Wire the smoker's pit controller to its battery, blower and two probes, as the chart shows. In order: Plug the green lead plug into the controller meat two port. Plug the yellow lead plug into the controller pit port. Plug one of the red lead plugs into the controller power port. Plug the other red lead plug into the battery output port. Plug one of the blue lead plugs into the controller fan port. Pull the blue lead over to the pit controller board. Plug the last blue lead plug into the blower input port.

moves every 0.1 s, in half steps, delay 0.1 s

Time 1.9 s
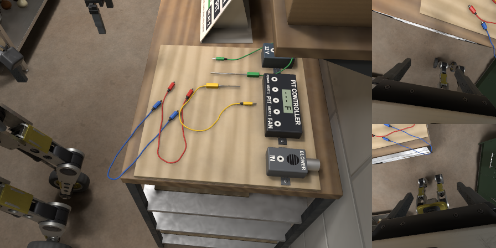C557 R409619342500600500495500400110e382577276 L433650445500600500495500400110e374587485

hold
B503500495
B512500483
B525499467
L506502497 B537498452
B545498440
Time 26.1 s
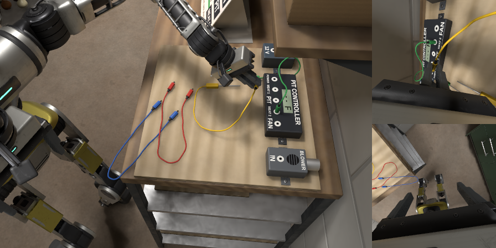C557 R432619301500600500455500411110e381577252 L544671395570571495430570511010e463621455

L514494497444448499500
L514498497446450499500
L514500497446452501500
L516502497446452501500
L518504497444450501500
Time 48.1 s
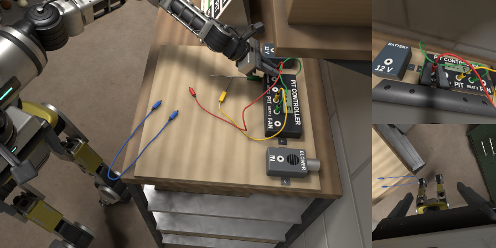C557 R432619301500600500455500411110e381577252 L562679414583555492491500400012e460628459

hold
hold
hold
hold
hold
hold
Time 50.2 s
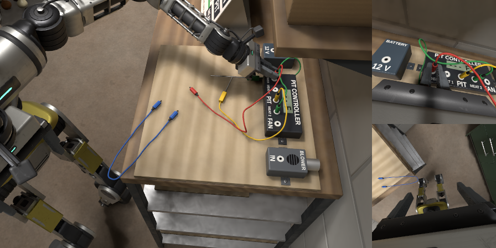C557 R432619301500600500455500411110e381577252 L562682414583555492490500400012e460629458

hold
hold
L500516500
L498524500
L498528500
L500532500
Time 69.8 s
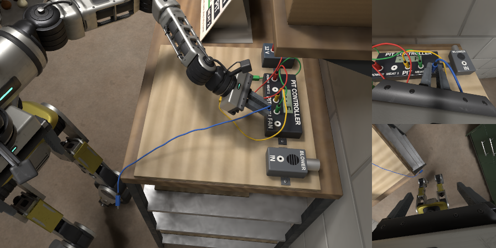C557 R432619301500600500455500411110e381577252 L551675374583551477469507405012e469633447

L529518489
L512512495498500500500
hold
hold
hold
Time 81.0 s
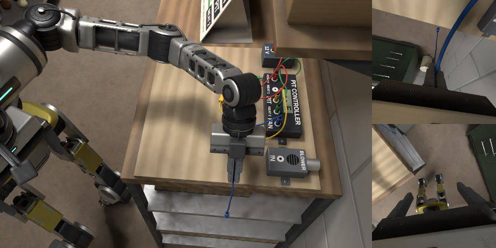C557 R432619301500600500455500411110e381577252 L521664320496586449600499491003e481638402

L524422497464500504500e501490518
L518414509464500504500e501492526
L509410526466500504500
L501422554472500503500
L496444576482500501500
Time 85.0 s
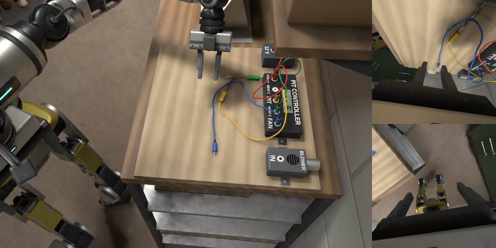C557 R432619301500600500455500411110e381577252 L509667397490584446598500481034e452632465

L511504396492532504500
L510524394492528504500
L511534396492526502500
L511542406492524502500
L508546420492520502500
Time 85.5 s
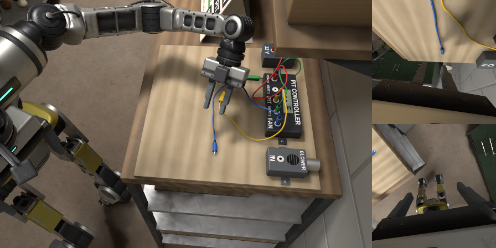C557 R432619301500600500455500411110e381577252 L512671369471579446589501454034e469647441

L505546444494512502500
L504540464496506500500
L503528484
L500514494
hold
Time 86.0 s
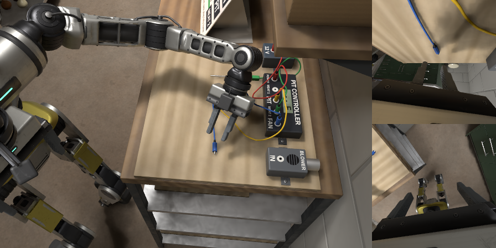C557 R432619301500600500455500411110e381577252 L513681358466577446584499446034e473652428

hold
hold
L500504500502480500492
L500508498502458500500
L498512498502444500500e467506562
L498516498500440500500
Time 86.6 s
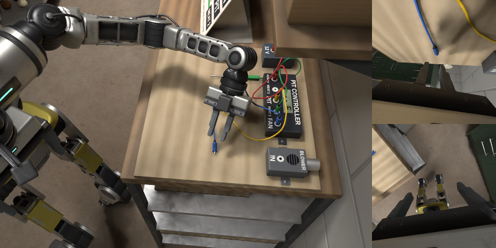C557 R432619301500600500455500411110e381577252 L513682358474577442591500459026e471653433

L498522498498452500500
L500528498496466500500
L500534498498482500500
L500536500
L500530500
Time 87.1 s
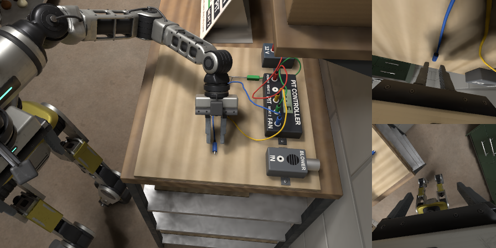C557 R432619301500600500455500411110e381577252 L513689358498577436600500496026e463655444

L500526500
L500518500
L500512500500500500474
L500506500
hold
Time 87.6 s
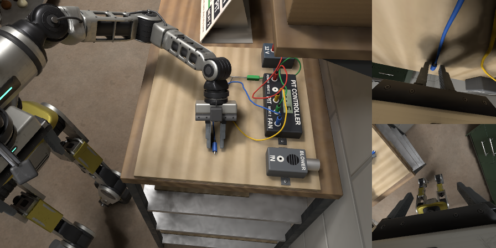C557 R432619301500600500455500411110e381577252 L513695357498577436600500496013e462657443

L500504500
hold
hold
L502478498
L506452496504502496500
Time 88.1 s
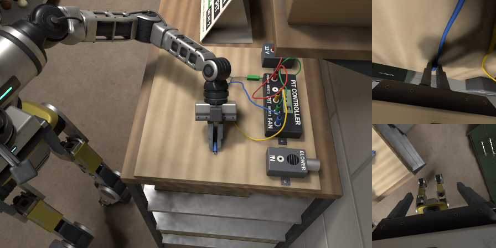C557 R432619301500600500455500411110e381577252 L513695358498577436600500497012e462657443

L515434491511508479500
L521434487520514463500
L527442483528518453500
L533452482535520450500
L535462480539522450500
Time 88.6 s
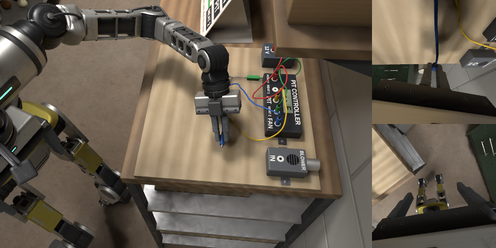C557 R432619301500600500455500411110e381577252 L518679354515585449595474483012e468651440

L539468480542524454500
L541474478544524458500
L545480478546522460500
L547486478548522462500
L549490479552524465500e524470433
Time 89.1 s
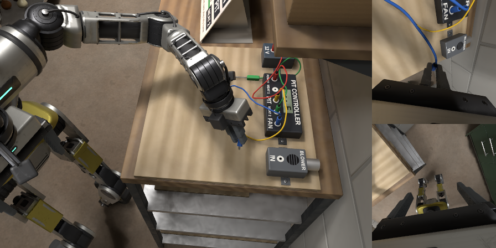C557 R432619301500600500455500411110e381577252 L529672349542588479572453449012e477645425

L549496481554524469500e520470433
L549500483555522473500e514474433
L549504485557520475500e510476426
L549510487557518479500
L547516490555514483500
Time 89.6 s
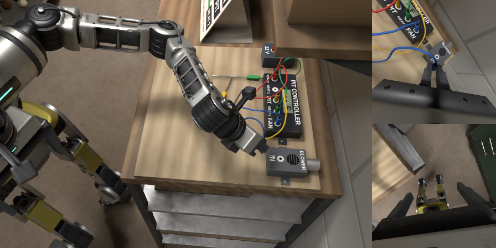C557 R432619301500600500455500411110e381577252 L542671344563577512548474416012e481638406

L546520494551512487500
L544526500536508492500
L540528506518504497500
L526524507506502500500
L512514505
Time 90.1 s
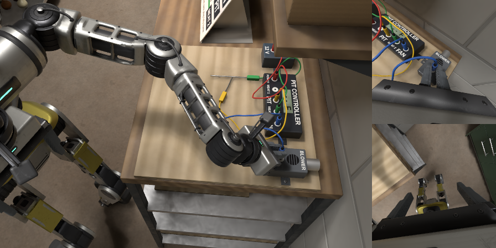C557 R432619301500600500455500411110e381577252 L554677344570564531540500408012e480637390

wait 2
L500502500
hold
L500502500
L500508498
L502514498500500498500
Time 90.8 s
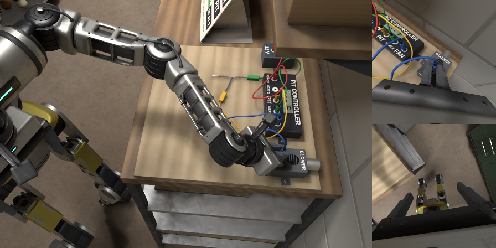C557 R432619301500600500455500411110e381577252 L555678344570564530539500408012e480638390

L502514498
L500512498
L498514500
L500516500
L500514500
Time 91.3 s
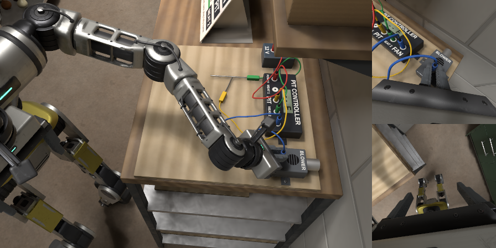C557 R432619301500600500455500411110e381577252 L555681344571563530539500408012e479639389

hold
hold
hold
L500516500
L500524500
L500530500
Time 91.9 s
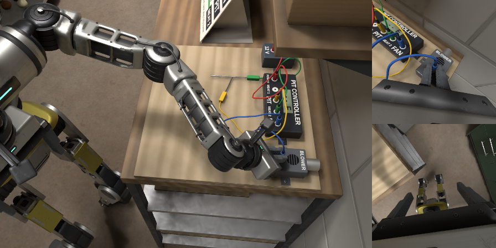C557 R432619301500600500455500411110e381577252 L555682344572563530539499408012e479640388

L500534500
L500528500
L500526500
L500518500
L500508500
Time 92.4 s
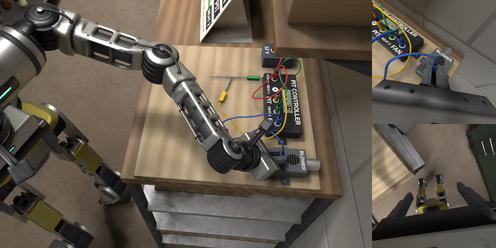C557 R432619301500600500455500411110e381577252 L555683344572562531540499408012e478641388

L500502500
L500498500
hold
hold
hold
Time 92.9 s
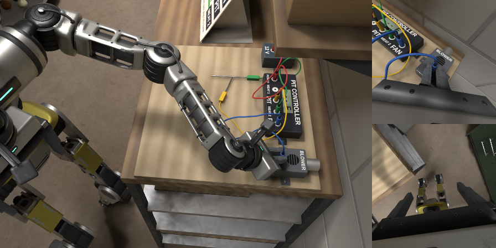C557 R432619301500600500455500411110e381577252 L555683344571564530539500408012e479641389

L500498500500500500514
hold
hold
hold
L496498500
L482492493e504490504
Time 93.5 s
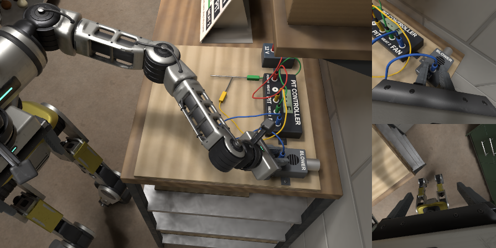C557 R432619301500600500455500411110e381577252 L555683344571564530539500408026e479640389

L465482486
L445464477
L433448470500500502514
L428432468
L430420468500500500534
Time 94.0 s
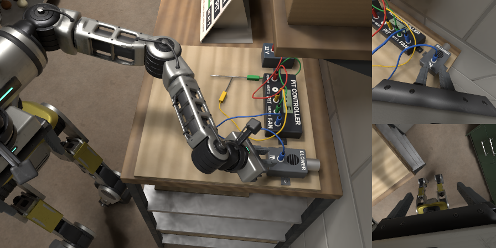C557 R432619301500600500455500411110e381577252 L544675339571564530539500408026e480637390

L437418473
L451422479e501462484
L471452488
L490482495
hold
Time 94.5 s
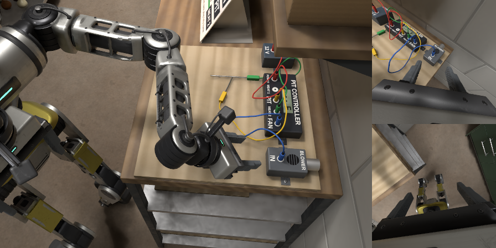C557 R432619301500600500455500411110e381577252 L530656333571564530539499408060e480629388

hold
hold
hold
hold
hold
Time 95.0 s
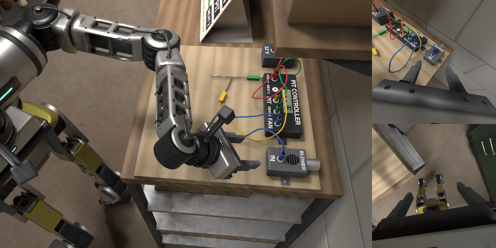C557 R432619301500600500455500411110e381577252 L530656333571564530539500408060e480629387

hold
hold
hold
hold
hold
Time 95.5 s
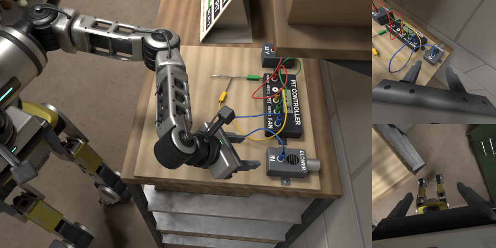C557 R432619301500600500455500411110e381577252 L530656333571564530539500408060e480629387

done
